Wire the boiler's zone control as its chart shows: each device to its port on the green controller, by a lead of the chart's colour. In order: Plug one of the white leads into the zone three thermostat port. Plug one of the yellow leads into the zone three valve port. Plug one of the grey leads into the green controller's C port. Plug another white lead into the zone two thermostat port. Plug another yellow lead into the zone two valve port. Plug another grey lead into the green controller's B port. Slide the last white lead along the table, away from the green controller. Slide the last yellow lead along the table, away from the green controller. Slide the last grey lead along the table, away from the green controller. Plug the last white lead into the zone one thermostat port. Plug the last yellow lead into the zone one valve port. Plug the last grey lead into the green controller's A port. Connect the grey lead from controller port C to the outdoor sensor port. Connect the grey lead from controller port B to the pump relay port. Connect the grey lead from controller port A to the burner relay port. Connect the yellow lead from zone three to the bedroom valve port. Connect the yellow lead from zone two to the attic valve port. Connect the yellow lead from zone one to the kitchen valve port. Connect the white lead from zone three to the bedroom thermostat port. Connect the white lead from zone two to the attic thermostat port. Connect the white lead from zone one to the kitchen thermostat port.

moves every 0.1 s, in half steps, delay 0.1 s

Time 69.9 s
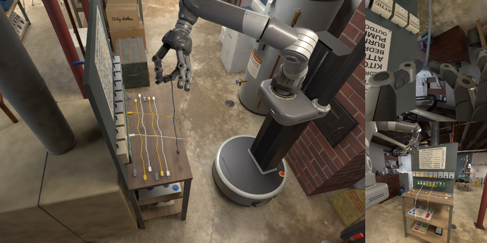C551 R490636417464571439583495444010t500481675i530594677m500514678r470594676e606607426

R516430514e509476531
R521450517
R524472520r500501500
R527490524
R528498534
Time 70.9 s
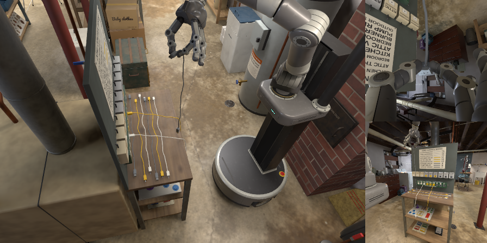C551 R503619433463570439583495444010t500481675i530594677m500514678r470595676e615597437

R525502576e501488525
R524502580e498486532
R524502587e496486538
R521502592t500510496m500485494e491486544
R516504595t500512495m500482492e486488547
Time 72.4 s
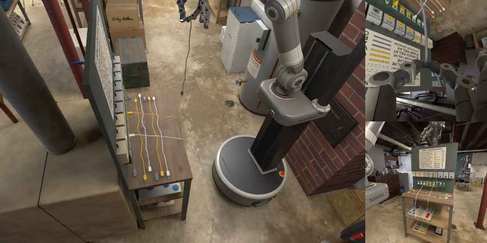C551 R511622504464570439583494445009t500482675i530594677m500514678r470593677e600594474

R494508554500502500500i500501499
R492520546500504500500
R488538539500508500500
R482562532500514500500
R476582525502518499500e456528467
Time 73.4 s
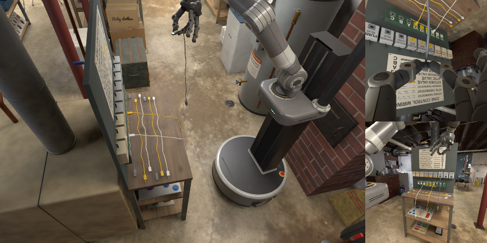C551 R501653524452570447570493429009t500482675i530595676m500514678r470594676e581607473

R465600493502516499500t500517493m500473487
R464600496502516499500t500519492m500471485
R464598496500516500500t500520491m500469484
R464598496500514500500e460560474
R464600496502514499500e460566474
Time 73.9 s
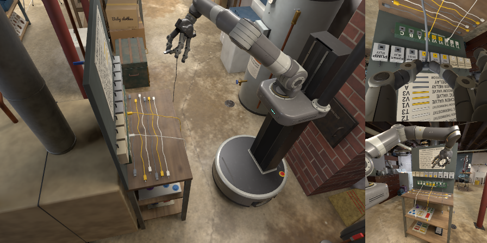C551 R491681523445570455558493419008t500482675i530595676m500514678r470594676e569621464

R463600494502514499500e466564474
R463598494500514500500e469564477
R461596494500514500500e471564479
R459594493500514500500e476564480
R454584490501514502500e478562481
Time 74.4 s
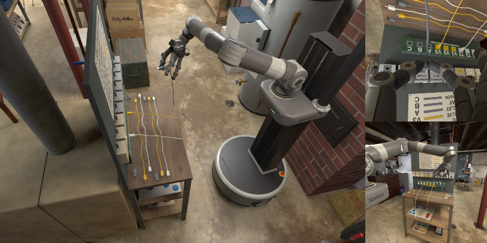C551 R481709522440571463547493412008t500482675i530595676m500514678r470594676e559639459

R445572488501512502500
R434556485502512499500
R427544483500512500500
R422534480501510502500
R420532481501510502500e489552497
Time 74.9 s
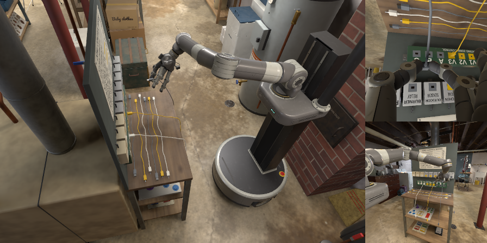C551 R464728519436571470537493407008t500482675i530595676m500514678r470594676e554655456

R422530482500510500500
R431528482500510500500
R448518485501508502500
R466510491
R480504495501502502500
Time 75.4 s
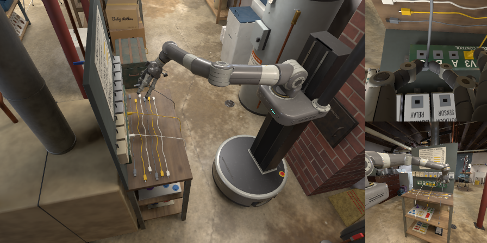C551 R445737515434571475529493404008t500482675i530595676m500514678r470594676e551666457

Rt500518492i500499500m500472486
Rt500512495i500498501m500480491r500498501
Rt500508497i500498501m500486494
Ri500499500r500499501
R498502501
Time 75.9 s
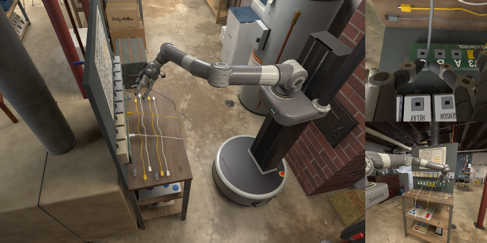C551 R442737514434571476528494404009t500482675i530593677m500514678r470593677e551667458

R496512499501502502500i500501499r500501500
R489524497499502502500
R482542495499500504500e494536508
R476552496500500506500e494544510
R471552493500500506500t500510496i500501500m500483493e495540514
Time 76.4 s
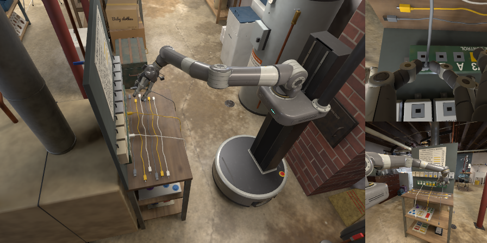C551 R440743514432570476528494404009t500482675i530594676m500514678r470594677e550672458

R473540493499500504500t500512495m500480491e495536514
R478522496t500515494m500477489
R484510496m500476488
R493504496501500502500t500510496i500498501m500484493r500499500
Rt500508497i500499501m500486494
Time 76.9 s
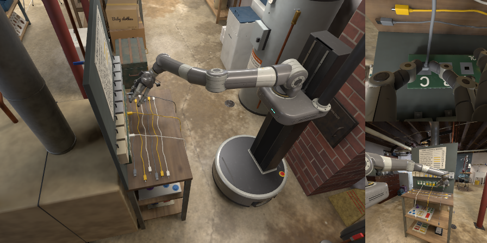C551 R433752512430567476528494404009t500482675i530595676m500514678r470594677e549680462

hold
Rr500501500
Ri500500499
R496500501
R492498500
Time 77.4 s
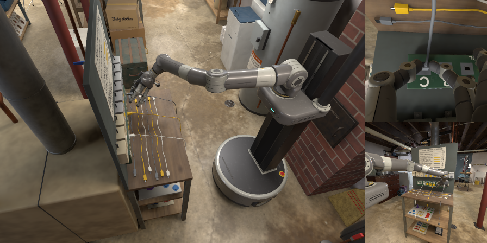C551 R433752512430567476528495404009t500482675i530593677m500514678r470594677e549680462

R489500499
R486500495
R484498496
R480498495t500511496i500501500m500482493
R480500495t500513495m500479491
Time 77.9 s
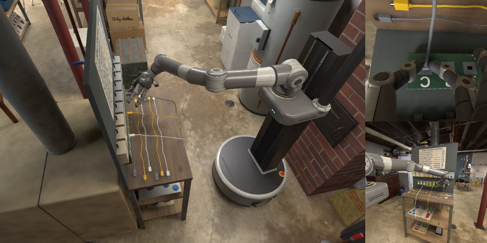C551 R430752512430567476528495404009t500482675i530594676m500515678r470594677e549681464

R479498491t500515494m500476489
Rt500516493m500473487
R486500495t500518492m500470485
Rt500519492m500469484
hold
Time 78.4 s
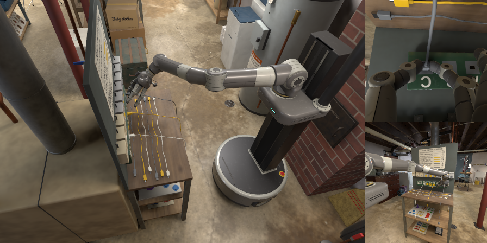C551 R428752512430567475529495404008t500483675i530595676m500515677r470595676e549682466

R490498494
R499498496
R506498498
R506500498
hold
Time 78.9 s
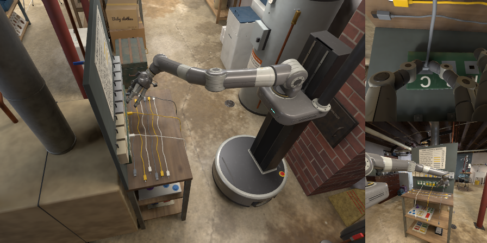C551 R429752512430567476528495404008t500482675i530595676m500514677r470594677e549681465

hold
R495498497
R486498495
R484498494
R488498495t500514494m500476489r500499500
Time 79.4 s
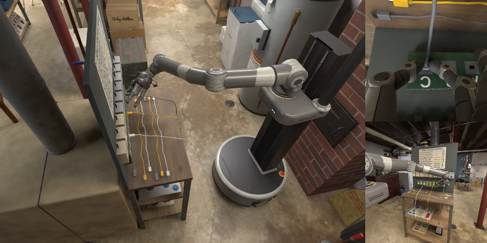C551 R428752512430567476528495404008t500483675i530595676m500514677r470595676e549681466

R495498497t500505498m500491497r500499500
R501500498t500499500m500501500
R504500499t500498500m500502500
R502498499t500497500m500502500
R506494500t500496500m500503500
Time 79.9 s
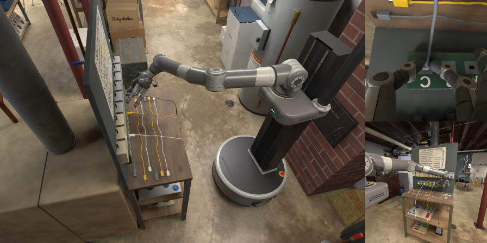C551 R429752512430567476528495404013t500481675i530595676m500517678r470595676e549681465

R512486505t500494500i500514493m500505500r500510495
R524472518t500496501i500520489r500521488e502482491
R535458536i500520488r500518490e501470498
R539450545i500515489r500516489e501464504
R538452546i500510492r500512491
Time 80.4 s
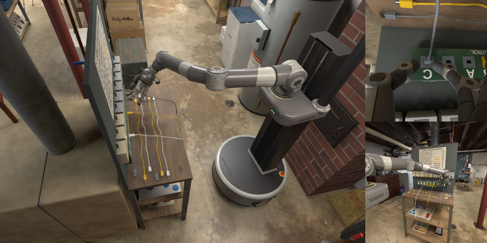C551 R434746516430567476528495404023t500475676i530613666m500522678r470612667e549676463

R527472524501496498500i500507494r500509493
R518490497501494498500r500505496
R520498466502488499500r500502498
R525500441504482499500
R535500424506478498500i500501499
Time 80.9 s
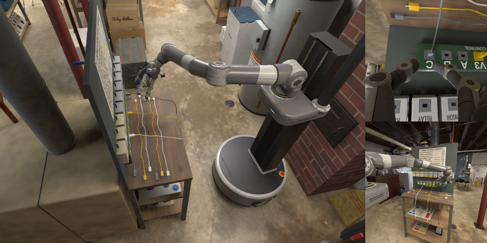C551 R441739518431567473533496406024t500475676i530624658m500522678r470624658e550670462

R540504412506474498500r500503497e514484446
R540502406503470497500e517488448
R540502406505470496500e517488450
R542504405505470496500e519488449
R542504405505470496500
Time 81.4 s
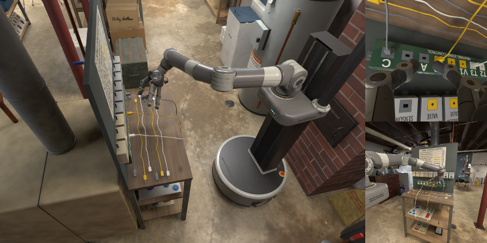C551 R452740494440570461555500416024t500475676i530624657m500522678r470622659e554665447

R540502406505470496500
R540502406503470497500
R540502406503472497500e526492451
R542502405505472496500e529494448
R542504403506470498500e528496453
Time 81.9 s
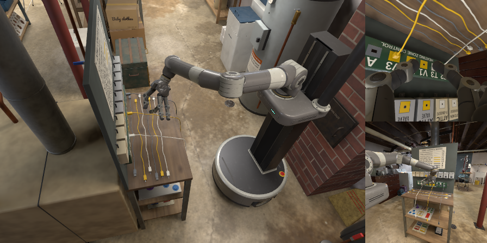C551 R464741467454573450575503434024t500475676i530624657m500522678r470622659e561662433

R540502404506470498500e529498455
R540502406505470496500
R540502406505470496500
R540502406506472498500
R540502404504472499500e533502460
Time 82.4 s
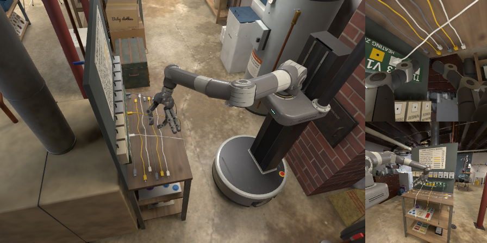C551 R476742440471577444591504459024t500475676i530624657m500522678r470622659e570660419

R540502404505470496500e533506462
R540504406505470496500e534504464
R539506408503472497500
R537510409504472499500
R528526422506472498500
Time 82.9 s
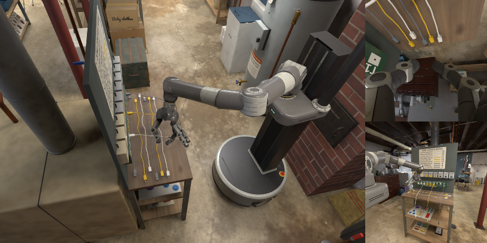C551 R488743413488580442599504485024t500475676i530624657m500522678r470622659e580661408

R520544436506472498500
R510564454506472498500e489552499
R505578465505472496500e481566507
R501578473503474497500
R499568480502480499500
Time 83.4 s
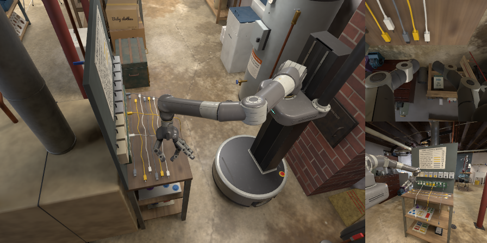C551 R493757397505584446599502513024t500475676i530624657m500522678r470622659e580672406

R501548487502486501500
R502528491502492501500
R501512496500496500500
hold
R499500502
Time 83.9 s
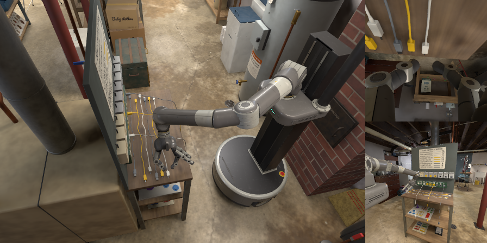C551 R493769393513585449597501526024t500475676i530624657m500522678r470622659e576680409

hold
R500500500
hold
R502506506
R504518513
R505530519500502500500
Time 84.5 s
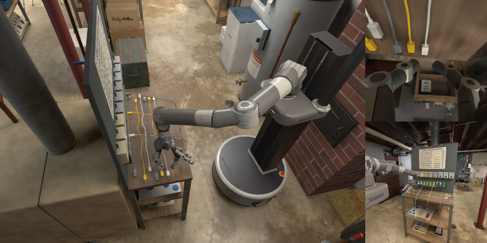C551 R493770394513585449597501526024t500475676i530624657m500522678r470622659e576681409

R506538521
R505536517
R502526508501500502500
R511516503
R526508503
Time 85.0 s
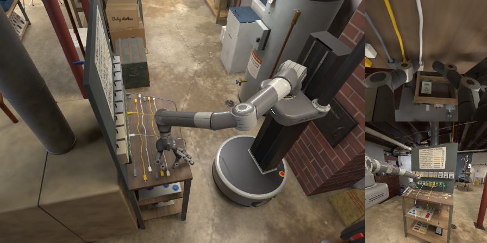C551 R495779398512585448597502525024t500475676i530624657m500522678r470622659e576685410

R526496505
R520486505e513492486
R508476498e506490492
R492466486e503484497
R483462478
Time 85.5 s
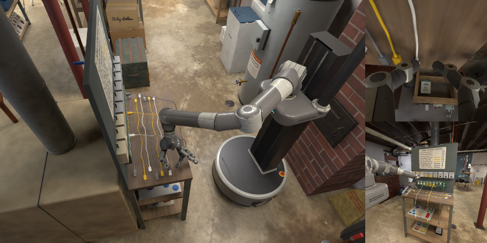C551 R499775398511585449597502525024t500475676i530624657m500522678r470623659e580683406

R483466476
R487476483
hold
R499498498
R500500500
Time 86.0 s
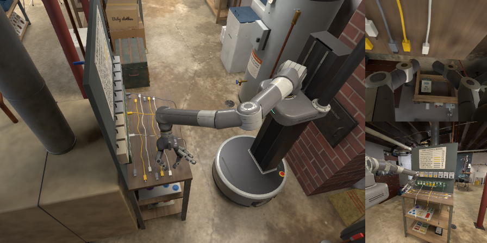C551 R496769394512585449597502525024t500475676i530624657m500522678r470622659e579680407

hold
R500506500
R500520500500502500500
R500534500499504498500
R498540499
R498538501500502500500
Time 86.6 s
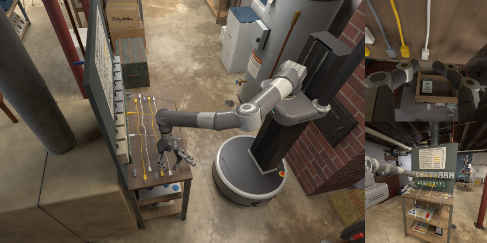C551 R496774394512585448597501523024t500475676i530624657m500522678r470623659e579682407

R500526500
R502514499
R500506500
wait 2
Rt500505500m500495500r500502498
hold
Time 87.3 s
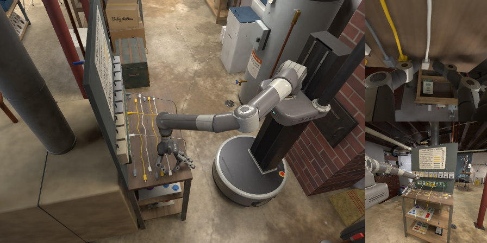C551 R495779394511585448597501523023t500476676i530624657m500522678r470622659e578686408

Rt500505500m500495500
Rt500506500m500495500
Rt500506500m500495500
Rt500506500m500495500
Rt500502499i500499501m500497499r500502498
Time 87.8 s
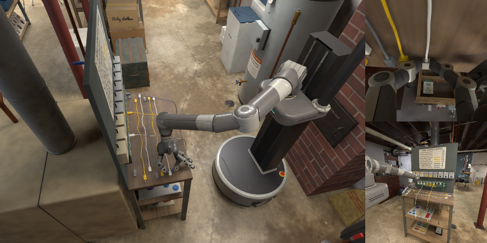C551 R495779394511585448597502523012t500481677i530624657m500516679r470621660e578686408

Ri500496504m500497498r500500499
Ri500494505r500499500
hold
hold
Ri500497502r500504497
hold
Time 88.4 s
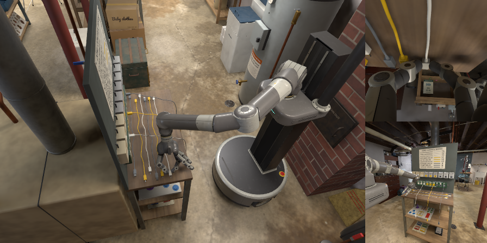C551 R495779394511585448597502523012t500481676i530618662m500516678r470615665e578686408

hold
R502496501
R502488501
R509478502499500502500
R522474504497500505500
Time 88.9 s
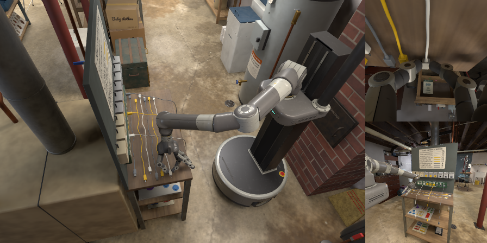C551 R496778394511585448597501523012t500481676i530616664m500515678r470620662e578685408

R542480509496498509500e543484461
R566494515496496516500e566494445
R586502518495496520500e582498442
R593502520494496522500
R587512522495498520500
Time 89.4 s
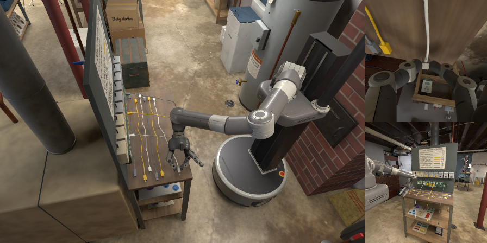C551 R510774397501584445596514524012t500481676i530616664m500515678r470620662e593681396

R564520515495498514500
R540524510496496507500
R516524506494496502500
R503520503486494495500
R499516504475490492500
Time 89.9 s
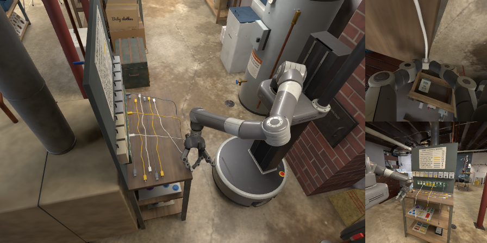C551 R525779400492580441593528525012t500481676i530616664m500515678r470620662e604682390

R497516505471488491500
R495514504471488491500e421506553
R499510502478492494500
R500508500489496497500
hold
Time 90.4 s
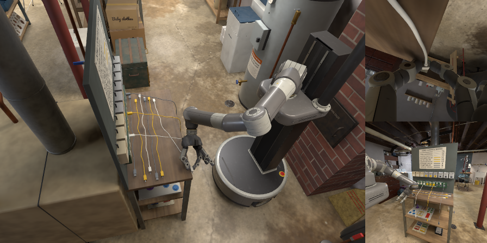C551 R525782401502564423592529527012t500481676i530616664m500516678r470620662e585681401

hold
hold
Rt500507497i500499501m500490496
Rt500514494i500496503m500479491r500498502
R499502498t500522490i500492505m500469484r500495504
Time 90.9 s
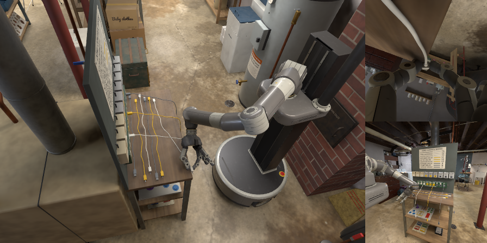C551 R525782401503563422592530527011t500481676i530616664m500515677r470620662e584682402

R502492499i500492505r500493505
R502480499i500492505r500493505
R499470498t500516493i500492505m500477489r500492505
R497466497501500498500t500510496i500492505m500485494r500492505
R495456489501502496500t500509497i500491504m500487495r500492505
